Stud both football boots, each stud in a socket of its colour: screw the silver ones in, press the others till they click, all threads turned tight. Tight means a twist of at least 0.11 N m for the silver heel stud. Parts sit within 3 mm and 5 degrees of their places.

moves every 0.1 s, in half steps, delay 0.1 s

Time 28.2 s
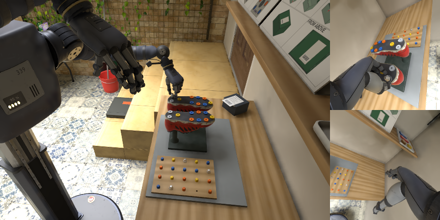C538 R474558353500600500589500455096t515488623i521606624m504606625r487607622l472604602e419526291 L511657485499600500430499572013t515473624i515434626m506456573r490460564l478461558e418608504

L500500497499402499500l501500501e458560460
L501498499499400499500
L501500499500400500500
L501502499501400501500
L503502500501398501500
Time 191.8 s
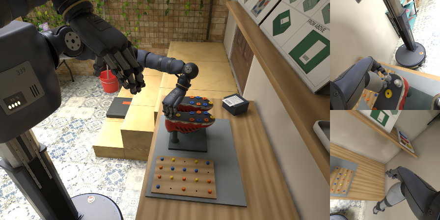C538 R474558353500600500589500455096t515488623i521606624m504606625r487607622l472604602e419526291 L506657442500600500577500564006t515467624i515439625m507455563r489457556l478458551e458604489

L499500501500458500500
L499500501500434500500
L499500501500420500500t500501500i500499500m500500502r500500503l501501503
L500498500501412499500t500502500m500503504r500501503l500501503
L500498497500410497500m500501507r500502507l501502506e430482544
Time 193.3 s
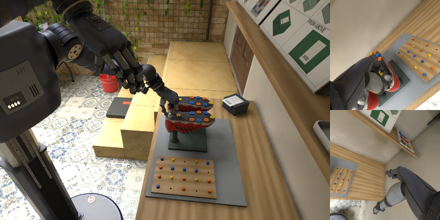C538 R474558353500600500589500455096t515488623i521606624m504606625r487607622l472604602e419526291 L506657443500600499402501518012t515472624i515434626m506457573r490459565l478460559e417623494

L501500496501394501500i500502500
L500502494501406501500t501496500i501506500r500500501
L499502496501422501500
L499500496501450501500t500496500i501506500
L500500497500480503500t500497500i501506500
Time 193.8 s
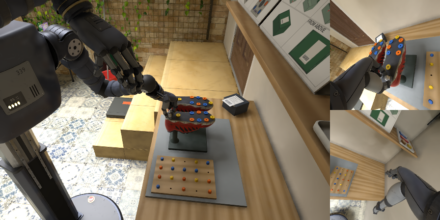C538 R474558352500600500589500455096t515488623i521606624m504606625r487607622l472604602e419526291 L506657443501600499425501434007t515469624i516439626m506456574r490459566l479461560e425640469

L499502499500496503500t500496500i500501499
Lt500499500i500504499
Lt501495498i501508497m500500499r500500498l500500499
L500500497501504501500t501491497i502513496m500500497r500500497l500500497
L499500499501508501500t501490497i502514496r500500497l501500497
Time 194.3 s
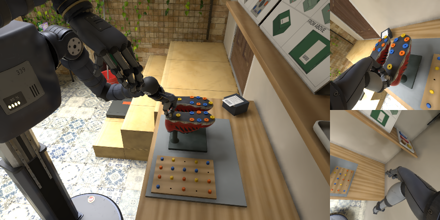C538 R474558353500600500589500455096t515488623i521606624m504606625r487607622l472604602e419526291 L506657443501600500432500427005t515467624i516440626m506456574r490459566l479461560e428642466

L499500499500524500500i502513496m500500497r500500497l501499497
L499500499500546500500m500500497r500500497l501499497
L499500499500572500500m500500497r500500497e463460576
L499502499500592500500m500500497r500500497l500500498
L497502500499602501500
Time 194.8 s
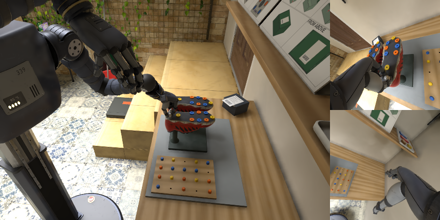C538 R474558353500600500589500455096t515488623i521606624m504606625r487607622l472604602e419526291 L506657443500600501411500454004t515467624i516441626m506456569r490460561l479460555e423637476

L497500500499604501500m500500497r500499497l500500498
L497500497497606500500
L496502499497606500500t500491497m500500497l500499498
L497502500499602499500e533410557
L497500500500598500500m500499498r500499499l500499499e547430535
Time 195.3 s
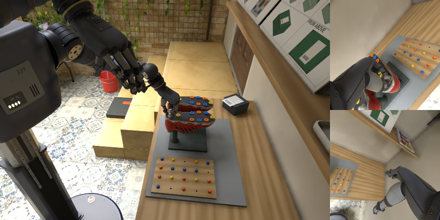C538 R474558353500600500589500455096t515488623i521606624m504606625r487607622l472604602e419526291 L506657442500600500412500548004t515466624i516441626m507456565r490459557l479460552e420614500

L497500500500596500500
L497502500499598501500
L499500501499600501500r499499499l500499500e576476487
L499500501499598501500
L499500501500596500500
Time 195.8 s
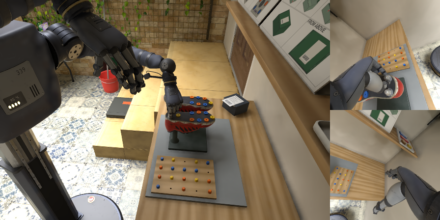C538 R474558353500600500589500455096t515488623i521606624m504606625r487607622l472604602e419526291 L506657442500600500486500599004t514467624i516441626m507455563r490458556l478459551e437600503

L499500501500596500500
L499500501500594500500t501492498i501510497
L499500501500584500500t501497499i501504499
L499500501500568500500t500501500i500499500
L499500501501538499500t500502500i500498500
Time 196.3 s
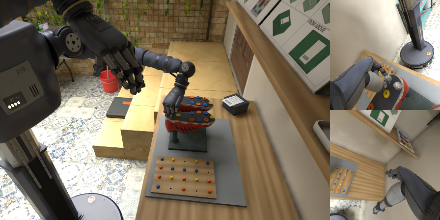C538 R474558352500600500589500455096t515488623i521606624m504606625r487607622l472604602e419526291 L506657442500600499566500575005t515467624i516441626m507455563r489457556l478458551e456603492

L500500500501506499500t500503500i500497500
L500500500500470500500t500504500i500496500
L499498501500442500500t500502500
L499498501500424500500i499497499m500500503r500501502l500500502
L500500500500414500500m500501506r500502506l501502505
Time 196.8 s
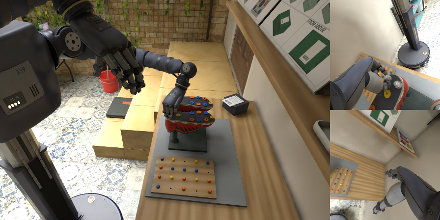C538 R474558353500600500589500455096t515488623i521606624m504606625r487607622l472604602e419526291 L506657443500600500562500578012t515472624i516436626m507455563r489457556l478458551e455603493

L499500499500410500500m500501504r500501504l500501503e434474548
L500498497499408499500m500501506l501502505e423506534
L499498499499408499500m500500505r500500502e417524523
L499500501500404500500m500500505
L499500501500402500500r500500502l500500502e421546499
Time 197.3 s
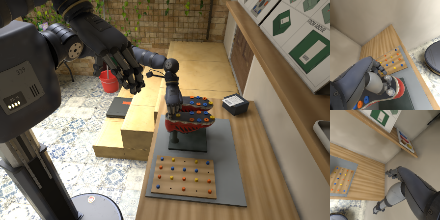C538 R474558353500600500589500455096t515488623i521606624m504606625r487607622l472604602e419526291 L506657442500600500483500599012t515472624i515434625m507457571r490459561l478461557e436601503

L499500499500400500500r500500502e425568480
L499500499500398500500l501500501
L501500499500398500500r500500502e457576455
L501502499500396500500
L501502499500394500500
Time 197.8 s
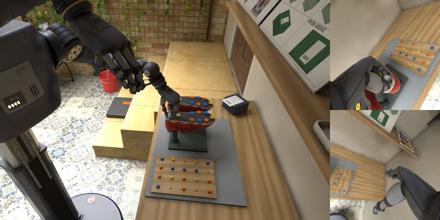C538 R474558353500600500589500455096t515488623i521606624m504606625r487607622l472604602e419526291 L506657443500600500410500544012t515472624i515434625m507456574r490459564l479461560e419617498

L501500499500394500500r500501501
L501500496501394501500
L500500494501398501500t500496500i500504500
L499502496501412501500
L499502496500434503500i500504500
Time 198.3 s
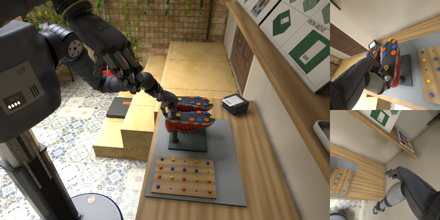C538 R474558353500600500589500455096t515488623i521606624m504606625r487607622l472604602e419526291 L506657443501600499414501449011t515471624i515435625m507456574r490460566l479461560e422638474

L500502497500464503500t500497500i500504500
L500500497t500497500i500504500
Lt500502500i500503500
Lt501498499i501504499
Lt501493498i501508497m500500498r500499498l500500498
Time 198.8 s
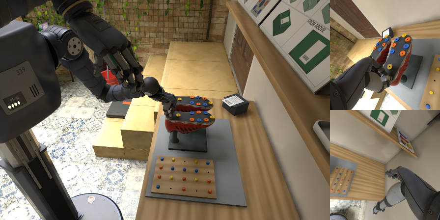C538 R474558353500600500589500455096t515488623i521606624m504606625r487607622l472604602e419526291 L506657443501600499434500425006t515468624i515439626m507456574r490460566l479461560e428642464

L499500499501504501500t501489497i502511496m500500497r500500497
L499500499501514501500m500500497r500500497l501500497
L499500499500536500500m500500497r500500497
L500500500500560500500m500500497r500500497l501499497e467470566
L499500501500584500500m500500497r500500497
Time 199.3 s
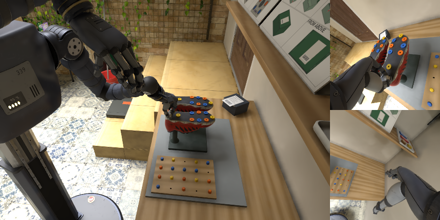C538 R474558352500600500589500455096t515488623i521606624m504606625r487607622l472604602e419526291 L506657443500600500424500435003t515466624i516440625m507456570r490460562l479461557e426641468

L497500500500598500500m500500497r500499497l500500498
L499500499500604500500m500500497r500499497l500500498
L499500499497606500500
L499500499497606500500m500500497r500499498l500499498
L499500499499604501500e525406569
